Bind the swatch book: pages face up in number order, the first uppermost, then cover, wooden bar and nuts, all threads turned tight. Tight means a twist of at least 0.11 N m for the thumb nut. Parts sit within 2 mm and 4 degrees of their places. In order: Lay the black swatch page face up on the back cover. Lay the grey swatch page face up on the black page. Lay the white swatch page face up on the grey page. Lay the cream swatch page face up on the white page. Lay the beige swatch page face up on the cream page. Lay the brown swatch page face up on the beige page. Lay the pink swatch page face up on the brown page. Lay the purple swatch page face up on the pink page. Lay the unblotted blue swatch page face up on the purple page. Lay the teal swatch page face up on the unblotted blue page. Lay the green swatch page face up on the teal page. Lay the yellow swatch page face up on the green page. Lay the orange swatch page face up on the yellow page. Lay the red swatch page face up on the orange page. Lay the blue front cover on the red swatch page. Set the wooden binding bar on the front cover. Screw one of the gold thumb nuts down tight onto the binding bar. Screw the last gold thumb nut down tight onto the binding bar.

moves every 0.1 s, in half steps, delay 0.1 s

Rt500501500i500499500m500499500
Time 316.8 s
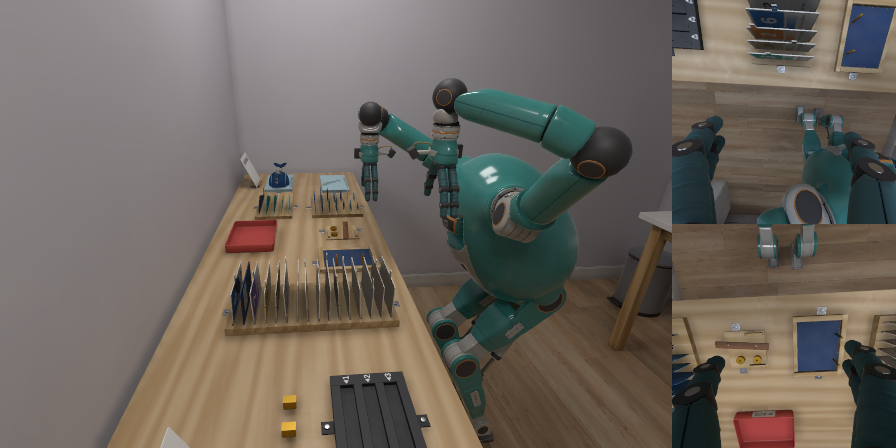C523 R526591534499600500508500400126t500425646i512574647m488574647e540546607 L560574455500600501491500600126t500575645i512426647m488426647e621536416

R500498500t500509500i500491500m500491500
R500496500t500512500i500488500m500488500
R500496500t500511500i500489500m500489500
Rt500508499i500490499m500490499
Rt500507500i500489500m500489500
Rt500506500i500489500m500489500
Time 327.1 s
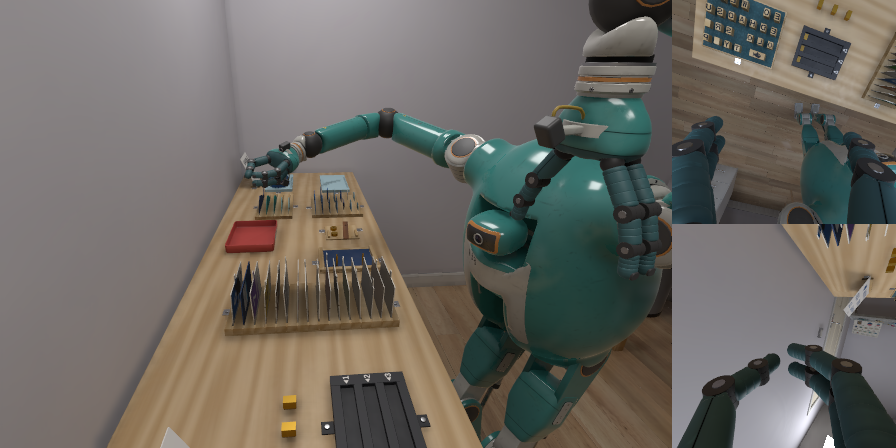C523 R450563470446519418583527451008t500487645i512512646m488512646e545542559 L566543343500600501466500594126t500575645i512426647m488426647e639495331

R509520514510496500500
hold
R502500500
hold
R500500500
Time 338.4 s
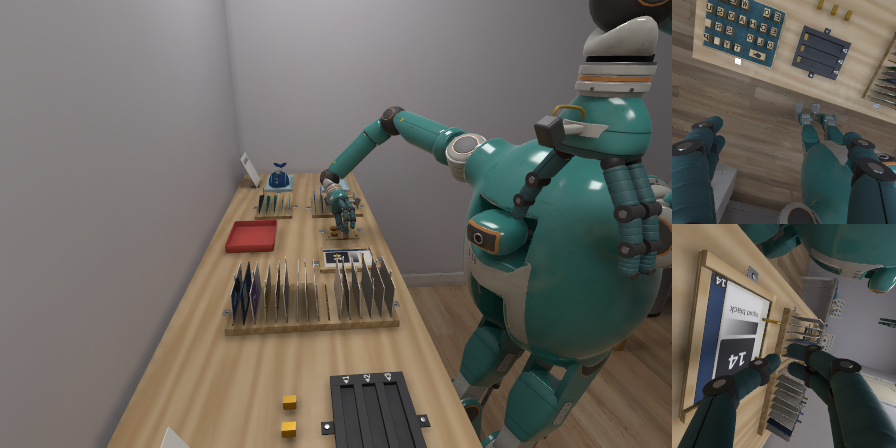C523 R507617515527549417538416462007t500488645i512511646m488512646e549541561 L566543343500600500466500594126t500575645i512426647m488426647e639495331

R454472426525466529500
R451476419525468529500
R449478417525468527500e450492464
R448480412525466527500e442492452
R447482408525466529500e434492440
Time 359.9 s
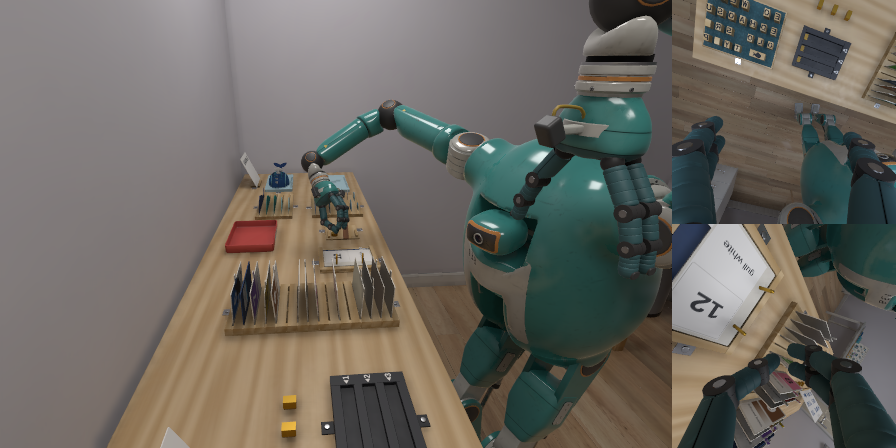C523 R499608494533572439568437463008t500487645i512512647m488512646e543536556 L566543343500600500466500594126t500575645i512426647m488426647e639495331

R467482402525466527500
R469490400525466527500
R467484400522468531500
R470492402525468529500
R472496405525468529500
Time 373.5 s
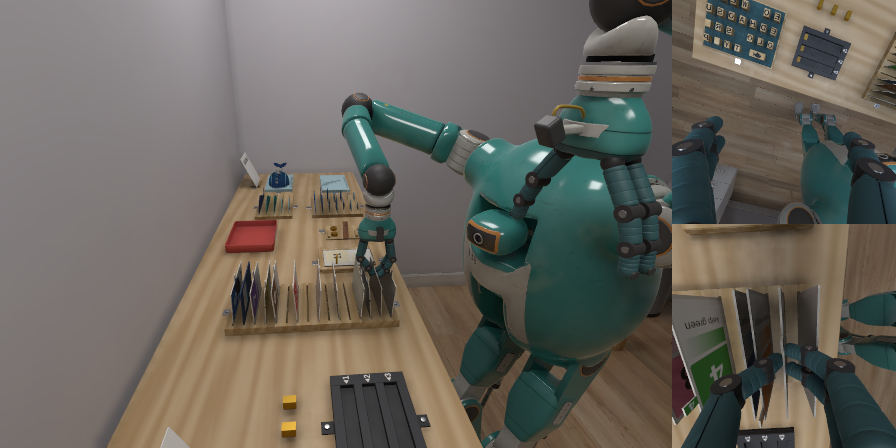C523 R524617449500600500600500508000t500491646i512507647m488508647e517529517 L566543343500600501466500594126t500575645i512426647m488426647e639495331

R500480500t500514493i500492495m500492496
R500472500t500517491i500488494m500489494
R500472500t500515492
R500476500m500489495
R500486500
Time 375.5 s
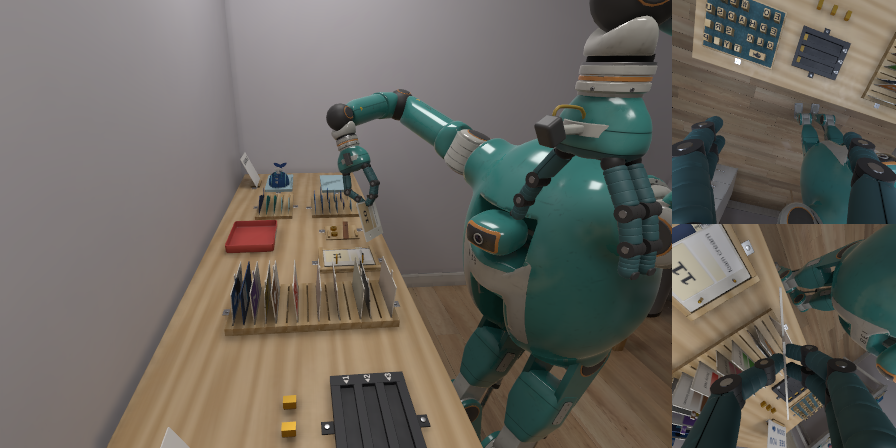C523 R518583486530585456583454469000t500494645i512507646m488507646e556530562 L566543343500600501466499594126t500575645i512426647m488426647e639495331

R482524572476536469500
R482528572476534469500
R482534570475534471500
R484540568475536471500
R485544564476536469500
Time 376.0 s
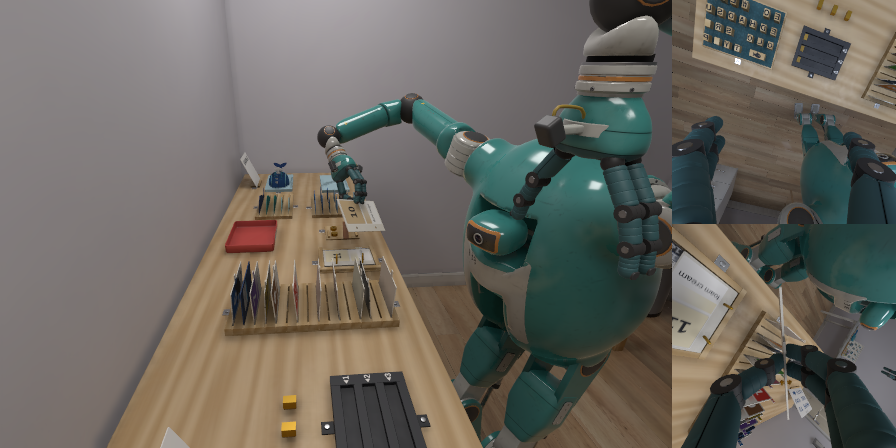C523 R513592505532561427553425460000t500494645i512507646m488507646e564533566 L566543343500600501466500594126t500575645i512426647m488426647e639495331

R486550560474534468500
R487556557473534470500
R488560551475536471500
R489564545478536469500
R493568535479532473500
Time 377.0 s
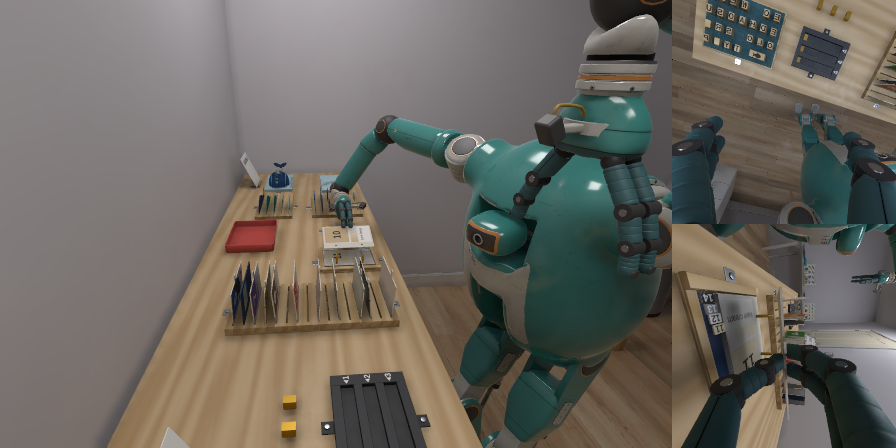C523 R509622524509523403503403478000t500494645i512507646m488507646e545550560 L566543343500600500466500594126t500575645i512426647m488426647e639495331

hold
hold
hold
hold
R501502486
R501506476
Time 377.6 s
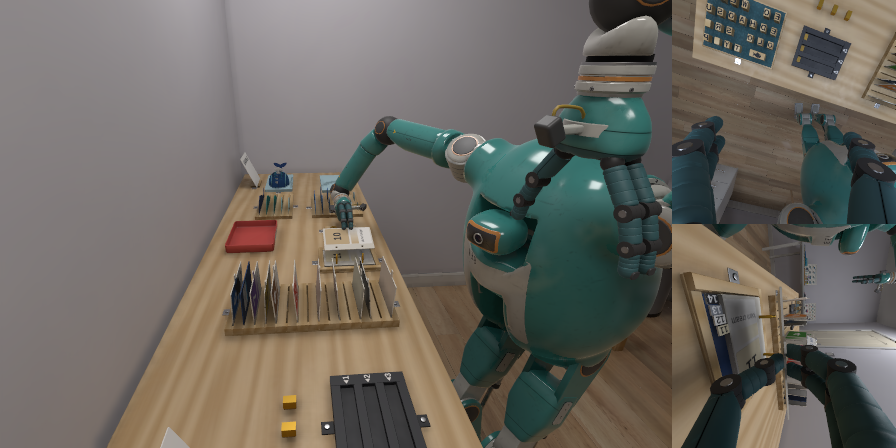C523 R509623523509523403503403477000t500494645i512507646m488507646e545549560 L566543343500600500466500594126t500575645i512426647m488426647e639495331

R500506478500502500500
R501506486
R501508494t500514494m500488495
R502510498
R500512500
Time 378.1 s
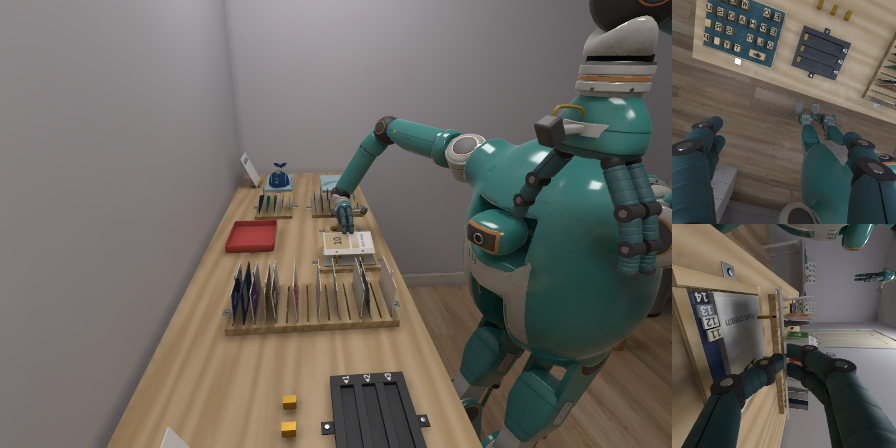C523 R510625519508523403502403477000t500494645i512507646m488507646e545550560 L566543343500600501466500594126t500575645i512426647m488426647e639495331

R500514500
R500520500
R500526502
R500528502
R500526500
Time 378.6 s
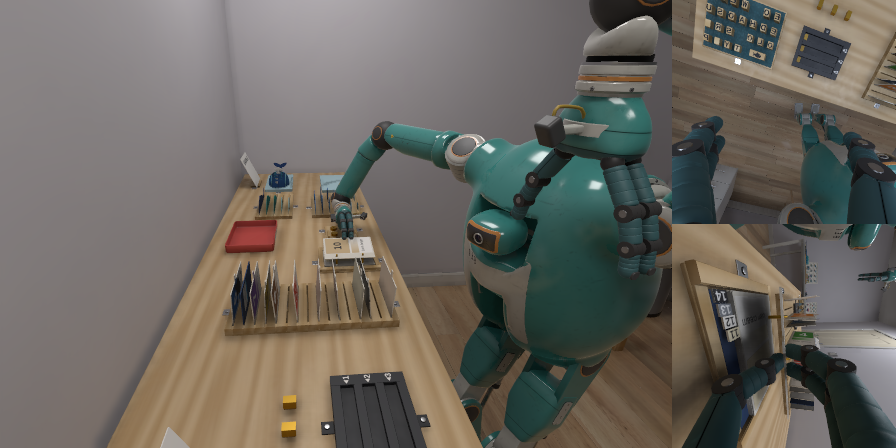C523 R509631520508523403502403477000t500494645i512507646m488507646e542555558 L566543343500600501466500594126t500575645i512426647m488426647e639495331

R500516498
hold
hold
R500500500
Rt500510495i500491496m500491496
R500498500t500504499i500497499m500497499
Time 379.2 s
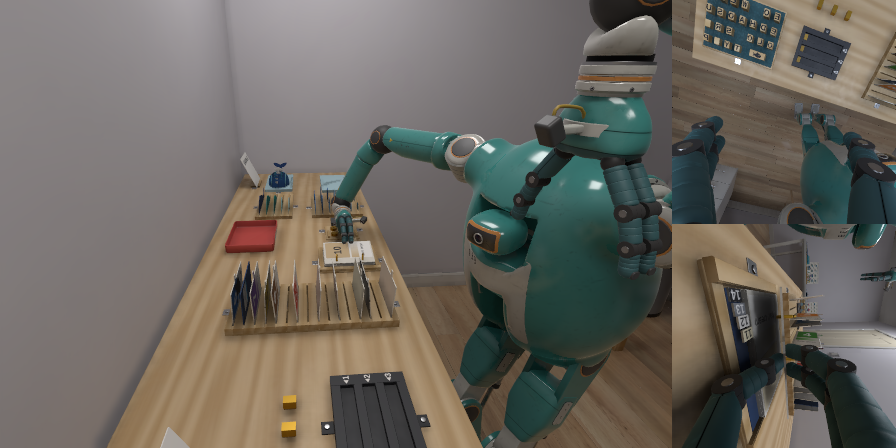C523 R509633519508523403503403477000t500494645i512507646m488507646e541557558 L566543343500600501466500594126t500575645i512426647m488426647e639495331

R500498502t500499500i500501500m500501500
R500496510t500498500i500502500m500502500
R498494520t500497500i500503500m500503500
R498490528t500496500i500504500m500504500
R497482528500498502500t500496500i500503500m500503500
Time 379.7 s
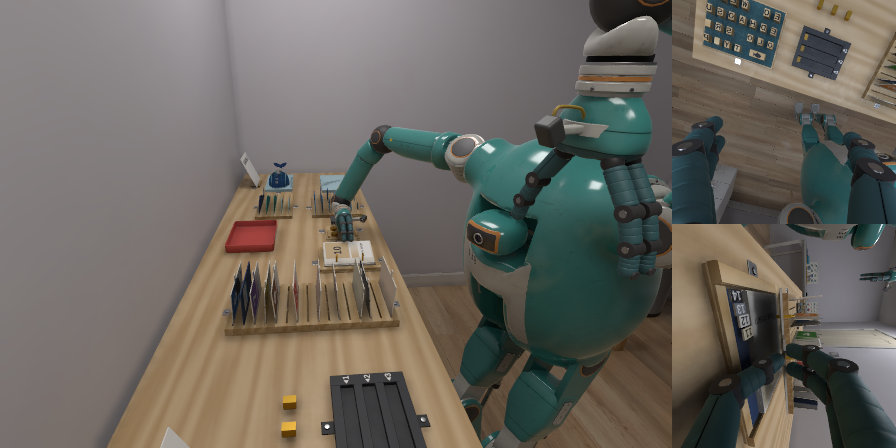C523 R509632522508523403502403477003t500490646i512510646m488510646e542557558 L566543343500600501466500594126t500575645i512426647m488426647e639495331

R489462512508486512500i500501500m500501500
R482448490518474522500
R477450471523468527500
R471458460523466527500
R465462448523466527500
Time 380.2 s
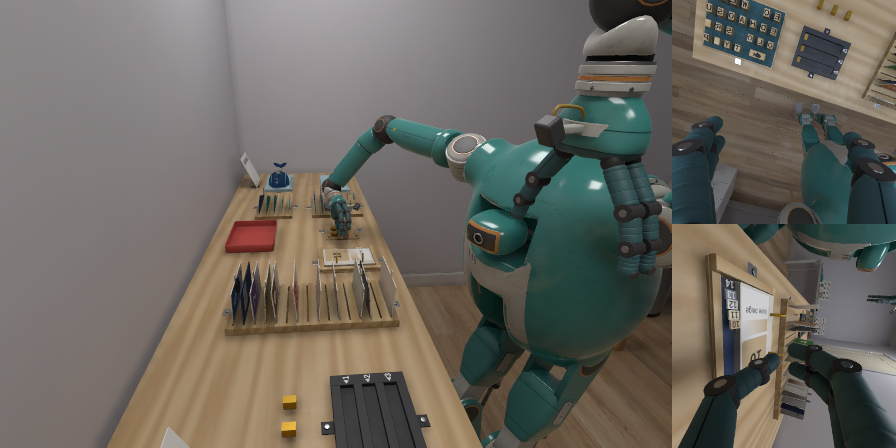C523 R505621521521538410524409467008t500487646i512512646m488512646e544545559 L566543343500600500466500594126t500575645i512426647m488426647e639495331

R461466439525468529500
R457470430525468529500
R454472424523466527500e467478471
R449476417523466527500
R448478410525466529500
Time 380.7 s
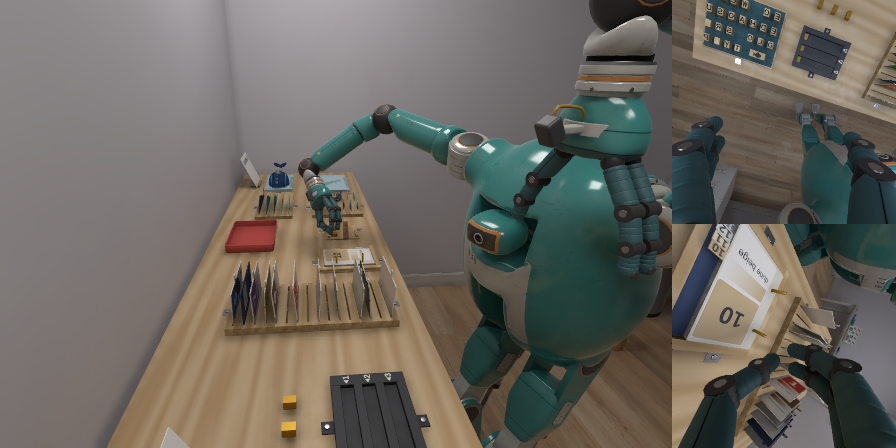C523 R493612503533564431558428461008t500487646i512512646m488512646e538538552 L566543343500600500466500594126t500575645i512426647m488426647e639495331

R449480408525468529500
R447482406523468529500
R448486404523466527500
R448488402525466529500e443476409
R452490403525468529500
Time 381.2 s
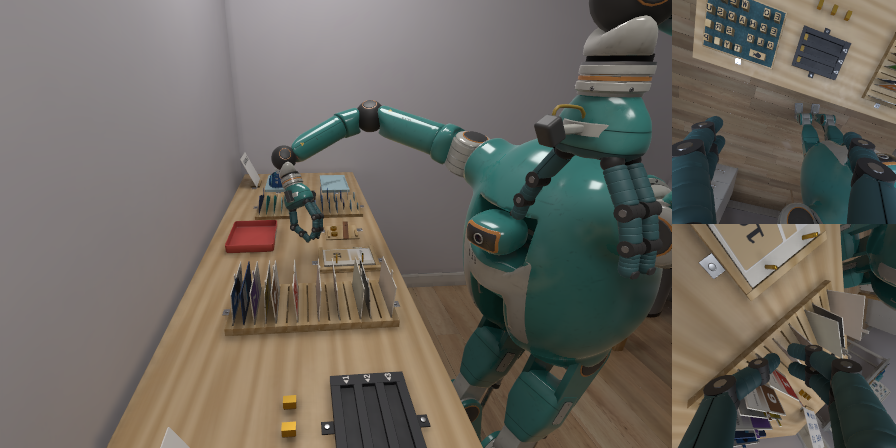C523 R478608477530586459585456471008t500487646i512512646m488512646e522534533 L566543343500600500466500594126t500575645i512426647m488426647e639495331

R456492406523468529500
R461496409523468529500
R463498411523468529500
R467500418525468529500
R474504424523470527500
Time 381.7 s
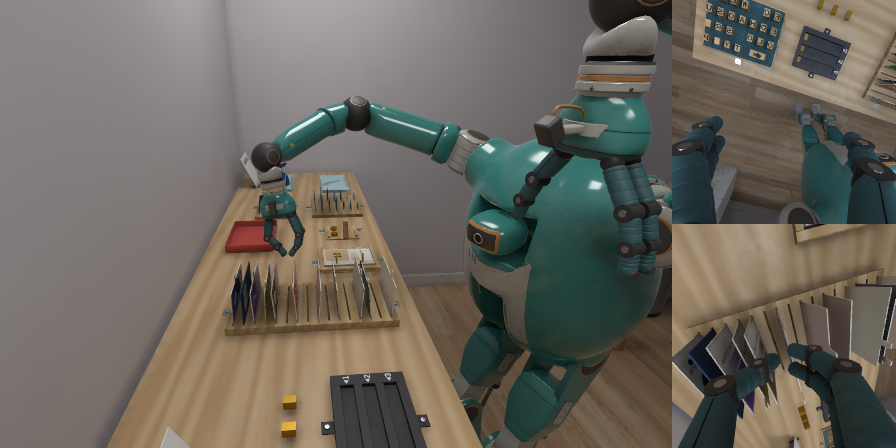C523 R467606452513598487599486493008t500487646i512512646m488512646e513530505 L566543343500600500466500594126t500575645i512426647m488426647e639495331

R482506425517478520500
R489510433510486512500
R494508460
R498502489500498502500
hold
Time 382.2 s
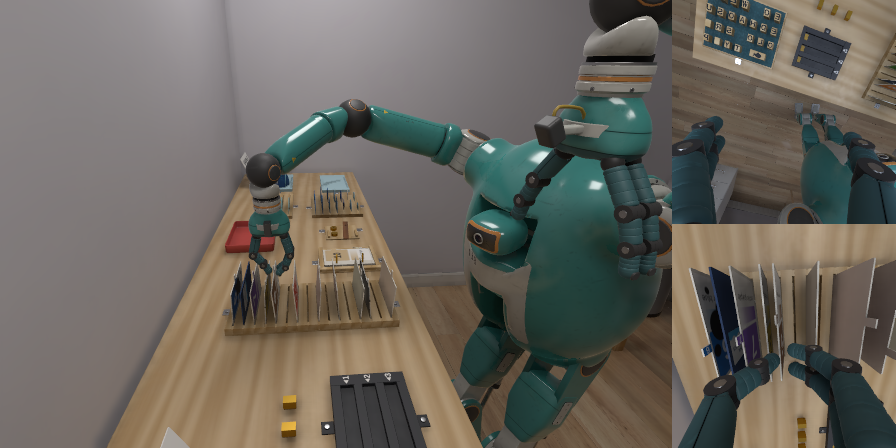C523 R463608436501600500600499507008t500487646i512512646m488512646e512531490 L566543343500600501466500594126t500575645i512426647m488426647e639495331

hold
R500520498
R500538498
R500534508502500502500
R501518516
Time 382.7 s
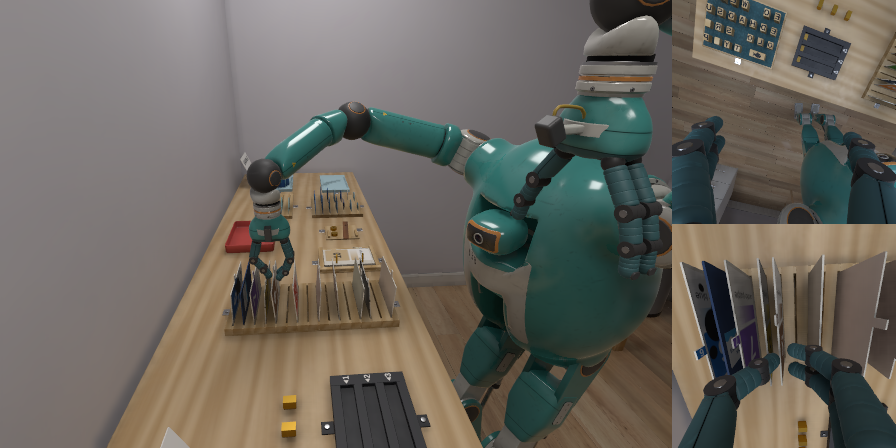C523 R463613437500600500600500508008t500487646i512512646m488512646e511533491 L566543343500600501466500594126t500575645i512426647m488426647e639495331

R500514520e502496513
R500516520
R500516512
R498516508
R499508504
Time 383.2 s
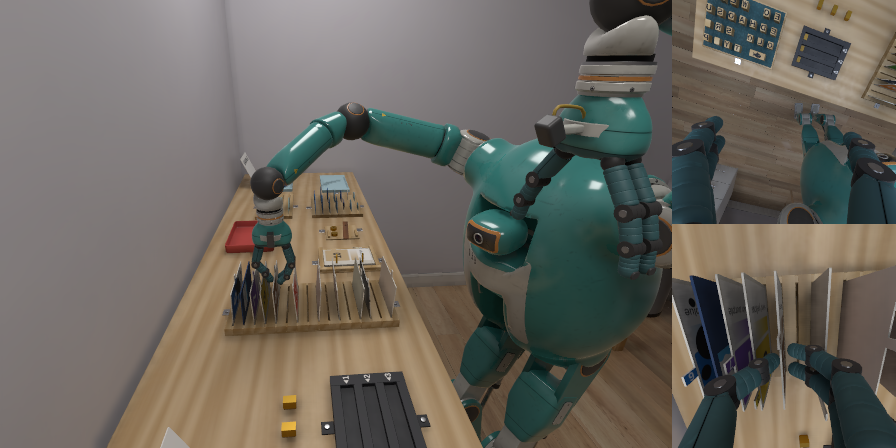C523 R463617441499600500600501508008t500487646i512512646m488512646e511534493 L566543343500600501466500594126t500575645i512426647m488426647e639495331

hold
hold
R500500500t500505499i500496500m500496500
Rt500506499m500495500
Rt500506500i500495500
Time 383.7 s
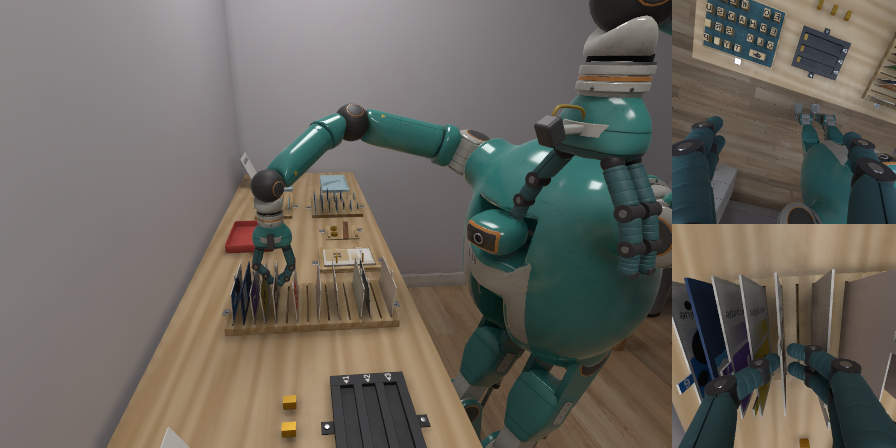C523 R463618441499600500600501508002t500490645i512510647m488509647e511534493 L566543343500600501466500594126t500575645i512426647m488426647e639495331

Rt500504500i500495500m500495500
Rt500501500i500499500m500499500
Rt500506497i500496498m500495498
Rt500512493i500491495m500491495
Rt500516491i500488494m500488494
Ri500489495
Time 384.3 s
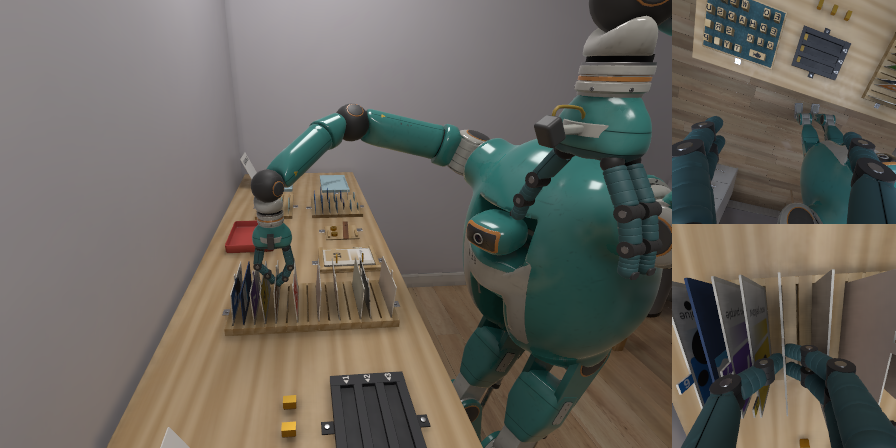C523 R463618441499600500600501508000t500493645i512507646m488507646e511534493 L566543343500600501466500594126t500575645i512426647m488426647e639495331

R500494500i500489495m500488495
R500488500
R500480500
R500474500
R500472500
R500476500
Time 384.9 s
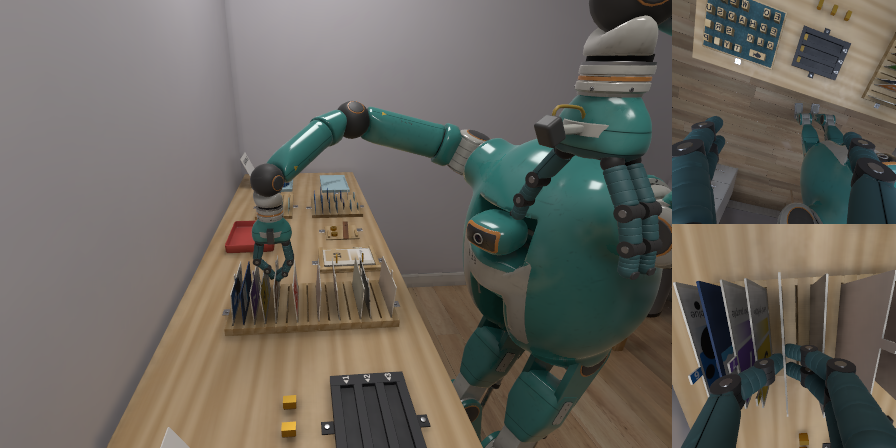C523 R463613442499600500600501508000t500493645i512507646m488507646e512531494 L566543343500600501466500594126t500575645i512426647m488426647e639495331

R500486500
hold
hold
R500460502498500498500
R498418510
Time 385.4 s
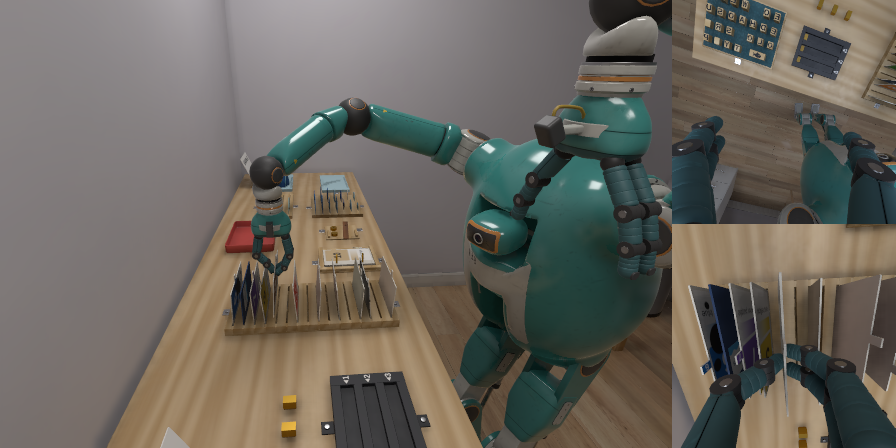C523 R463609442500600500600500508000t500493645i512507646m488507646e512529495 L566543343500600501466500594126t500575645i512426647m488426647e639495331

R496398532
R495404554500502498500
R499426567492512488500
R508452573482524478500
R518474573477532471500
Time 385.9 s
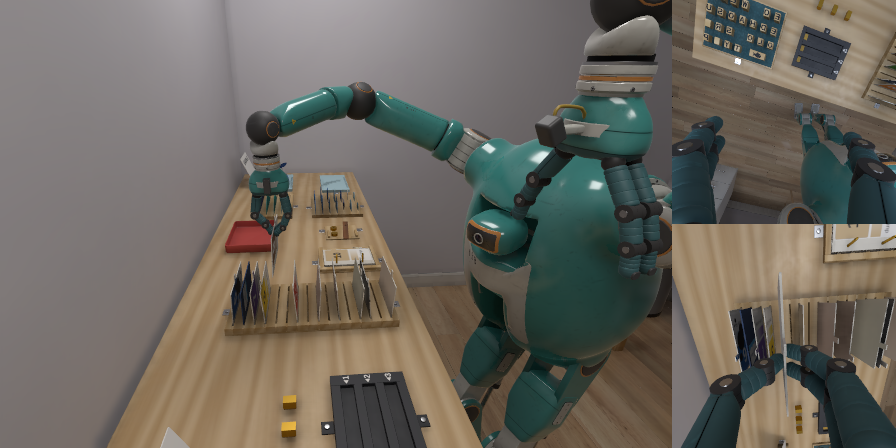C523 R463586454506600495600494501000t500493645i512507646m488507646e517522508 L566543343500600501466499594126t500575645i512426647m488426647e639495331

R527486571476536469500
R535494572476536469500e523510578
R542500576476534469500
R548506577476534469500
R552512580476536469500
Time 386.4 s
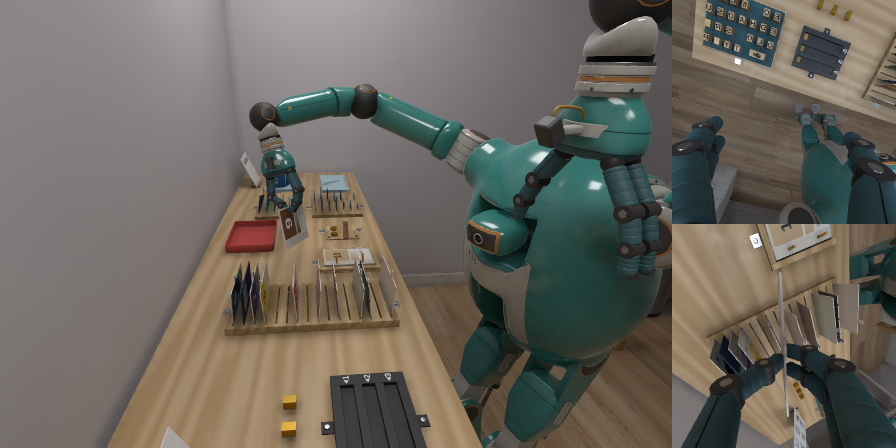C523 R472583474527590466589463474000t500493645i512507646m488507646e524526531 L566543343500600501466499594126t500575645i512426647m488426647e639496331

R555518582475536471500
R559522583476536469500
R559528581474534468500
R558534579474534468500
R556538576476536469500
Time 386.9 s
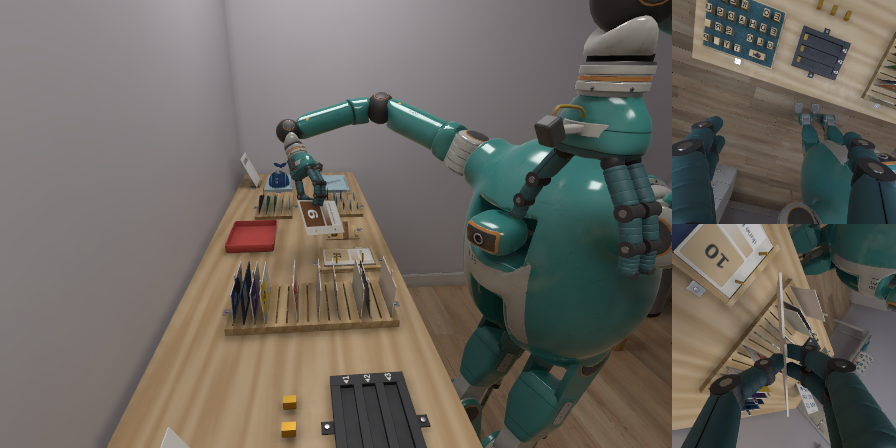C523 R488589496534568435562432461000t500493645i512507646m488507646e541533553 L566543343500600501466499594126t500575645i512426647m488426647e639496331

R555542574476534469500
R551550571473534470500
R546556564473536470500
R540560557476536469500
R531564549476534469500
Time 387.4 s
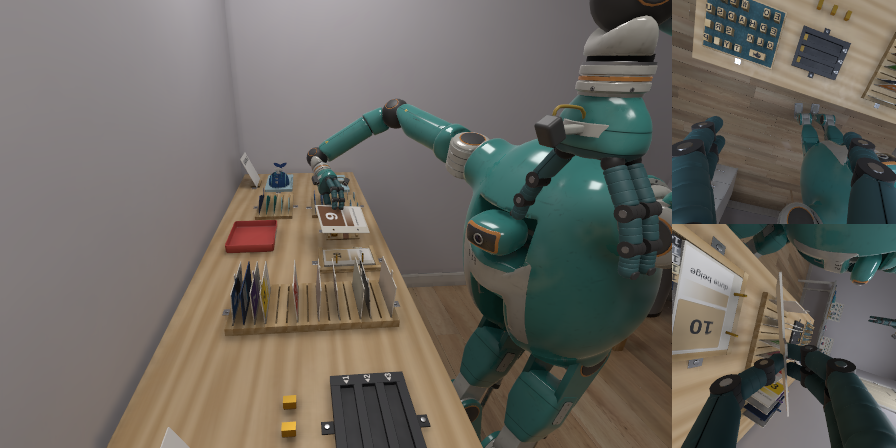C523 R502602515523540411526410466000t500493645i512507646m488507646e551538561 L566543343500600501466499594126t500575645i512426647m488426647e639495331

R523568539479530473500
R515570529484526478500
R507564516490516488500
R503554507
R502530502
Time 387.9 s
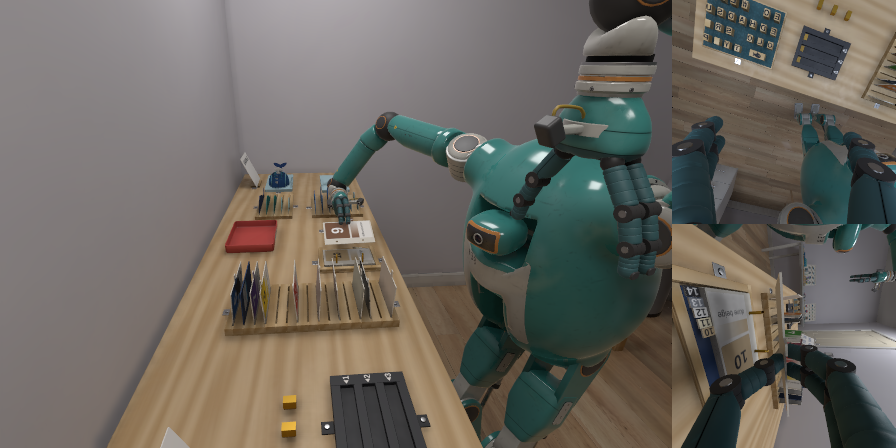C523 R507620523509522403502403478000t500493645i512507646m488507646e543550559 L566543343500600501466500594126t500575645i512426647m488426647e639495331

R500510500500500500500
hold
hold
R499500484
R500502471500500502500
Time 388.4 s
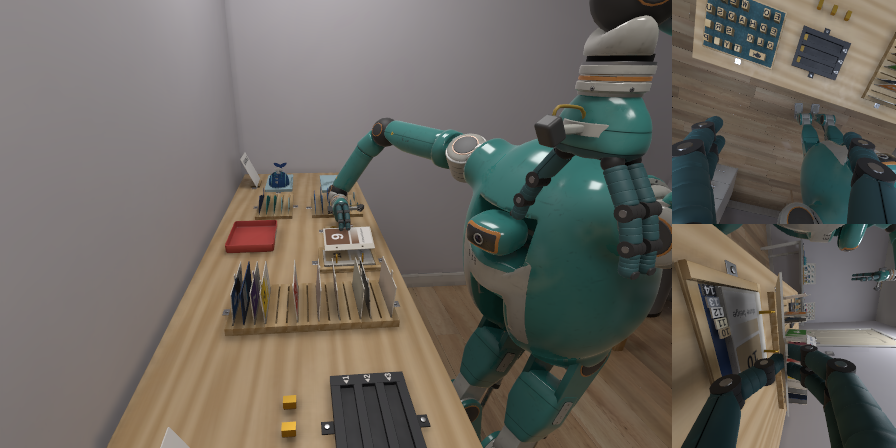C523 R507623523509522403502403478000t500493645i512507646m488507646e543550558 L566543343500600501466500594126t500575645i512426647m488426647e639495331

R499502473
R501504484
R501506494t500514493m500487494
R500510498
R500512500
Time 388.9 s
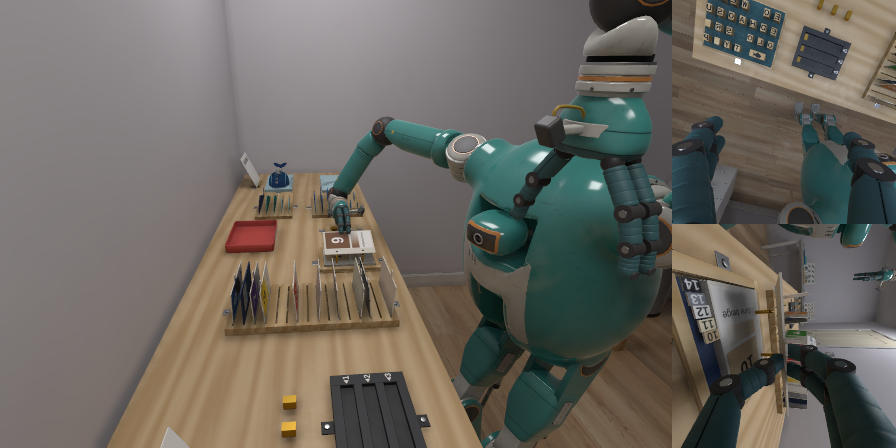C523 R507624518509522403503402478000t500493645i512507646m488507646e542550558 L566543343500600501466500594126t500575645i512426647m488426647e639495331

R500514500
R500520500
R500524500
R500526502
R500524500
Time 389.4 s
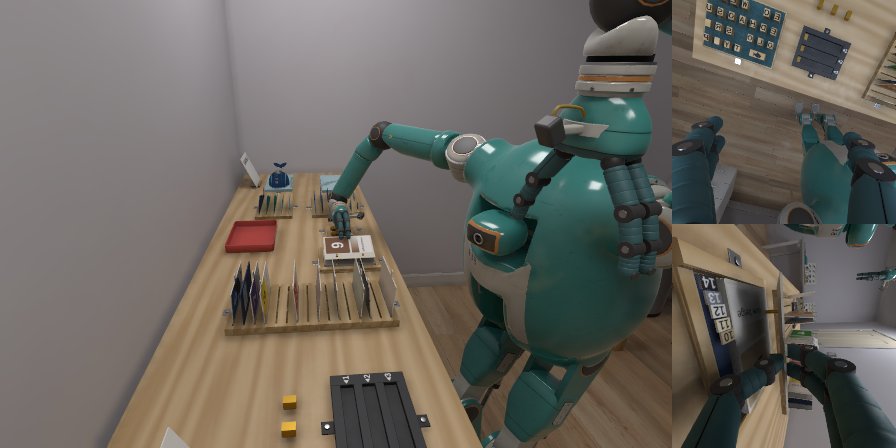C523 R507629518509522403503402478000t500493645i512507646m488507646e540555557 L566543343500600501466500594126t500575645i512426647m488426647e639495331

R500514500
R500504500
hold
hold
Rt500507497i500494498m500493497
R500498502t500501500i500499500m500499500
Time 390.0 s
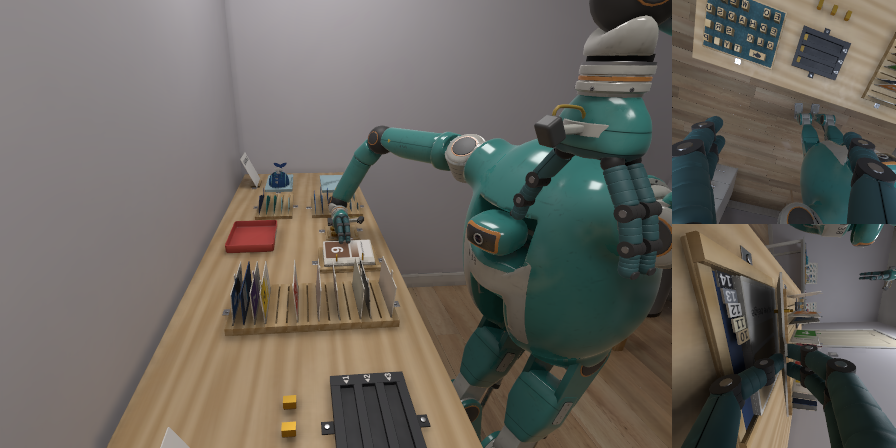C523 R507632518509522403503402478000t500493645i512507646m488507646e539557556 L566543343500600501466500594126t500575645i512426647m488426647e639495331

R500496510t500499500i500502500m500502500
R498494520t500498500i500503500m500503500
R498488528t500497499i500504499m500504499
R497480528502498502500t500501499i500499499m500499499
R493462513509486514500t500498500i500501500m500501500
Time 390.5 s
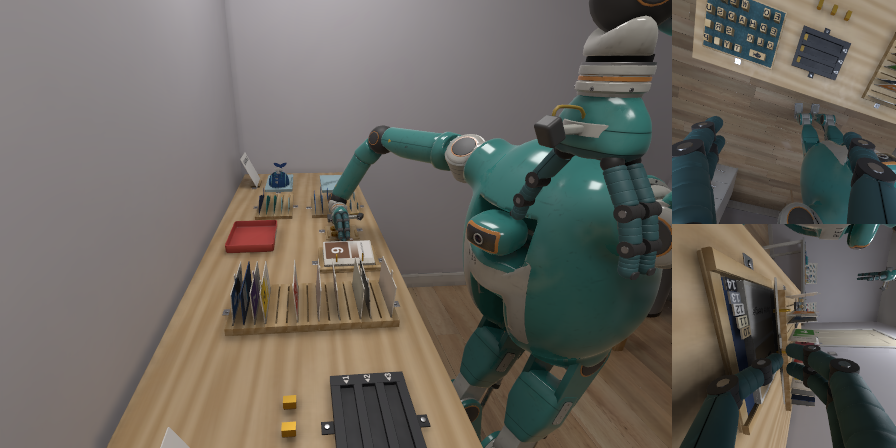C523 R507629524509523403503403477003t500490645i512511646m488510646e540556557 L566543343500600501466500594126t500575645i512426647m488426647e639495331

R491446492520472524500t500498500m500501500
R489446475525466529500i500502501
R487456465527464530500t500498500m500502500
R483462454527464530500
R480466447526464532500
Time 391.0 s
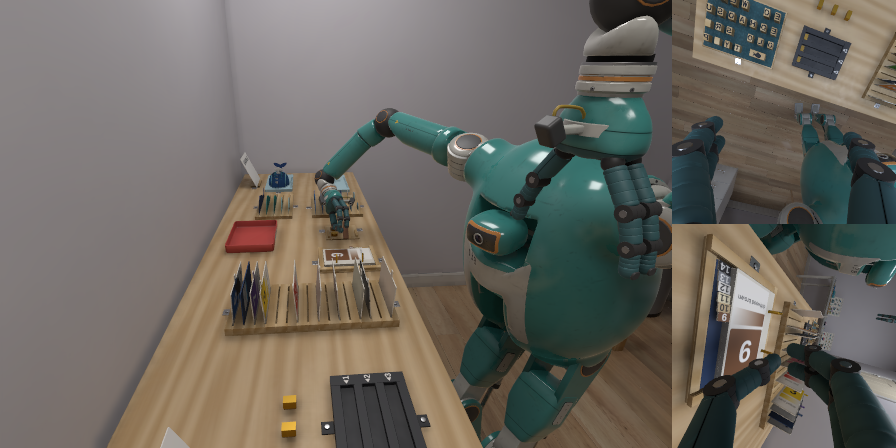C523 R503617517527548417537415463007t500488645i512511647m488512646e545541559 L566543343500600500466500594126t500575645i512426647m488426647e639495331

R480468439526462532500
R479472433527462530500
R478476426529464530500
R479480422526464532500
R477482420526464532500
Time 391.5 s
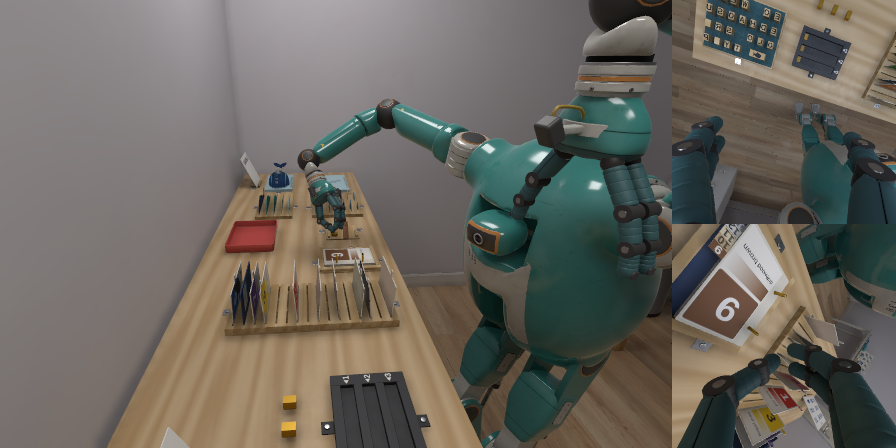C523 R497609498533576444572441463007t500487645i512512647m488512646e542535555 L566543343500600500466500594126t500575645i512426647m488426647e639495331

R478486418526464532500
R478488416526464532500
R480490416526464532500
R482494417526464532500
R485498420526464532500
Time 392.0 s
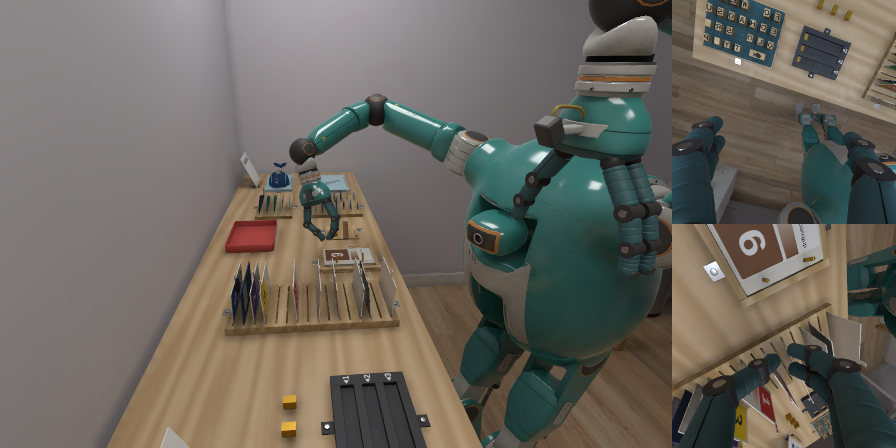C523 R491606475521595476595475482007t500487645i512512647m488512646e529531541 L566543343500600500466500594126t500575645i512426647m488426647e639495331

R489500422527464530500e454474422
R490502427525466529500e459472417
R492508427520474524500
R495510432513482517500
R498508457
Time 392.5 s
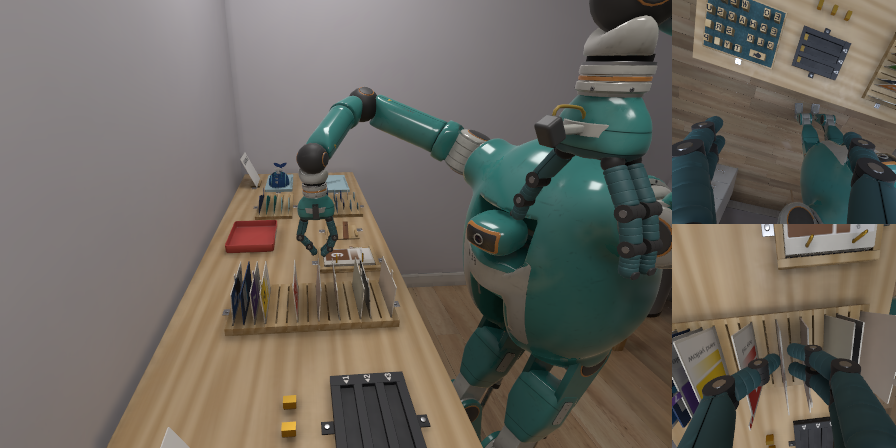C523 R488608455501600500600499506007t500487645i512512647m488512646e519526519 L566543343500600500466500594126t500575645i512426647m488426647e639496331

R501502486502498502500
hold
hold
hold
hold
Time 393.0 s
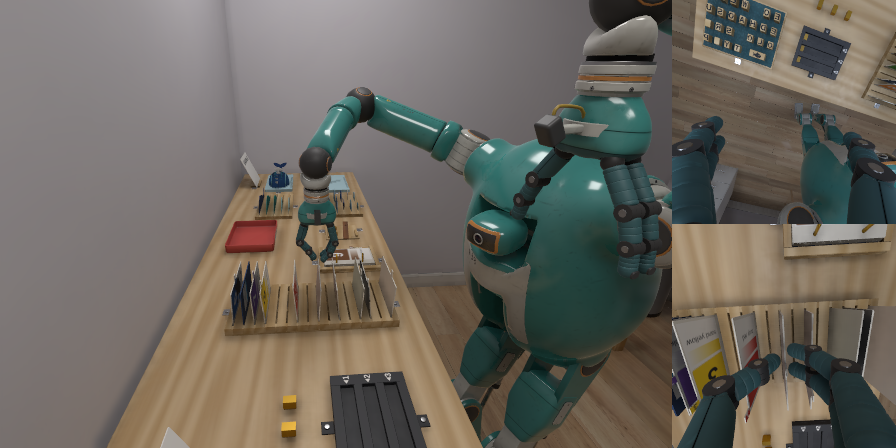C523 R488608453500600500600500507007t500487645i512512647m488512646e518525518 L566543343500600500466500594126t500575645i512426647m488426647e639496331

R500518502
R500532502498500498500
R500528500
R500516500
R500514500
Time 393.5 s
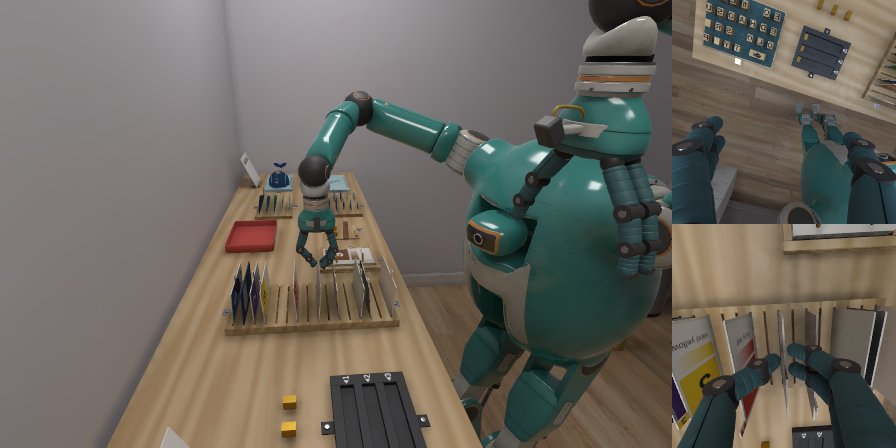C523 R488614453501600500600499507007t500487645i512512647m488512646e517528517 L566543343500600501466500594126t500575645i512426647m488426647e639496331

R498516500
R496516499
R496516499
R498510500
hold
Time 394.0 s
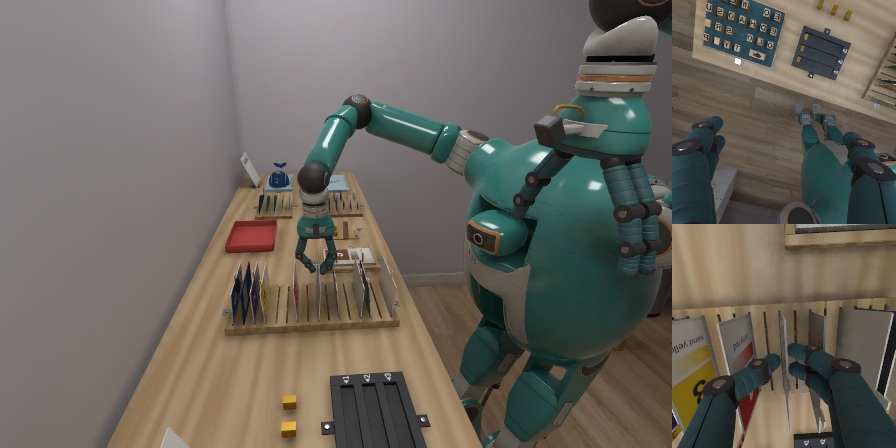C523 R487617453501600500600499507007t500487645i512512647m488512646e516530516 L566543343500600501466500594126t500575645i512426647m488426647e639496331

hold
Rt500504501i500495500m500496501
hold
Rt500504500i500494500m500495500
Rt500505500i500495500m500494500
R500498500t500506497i500495498m500495498
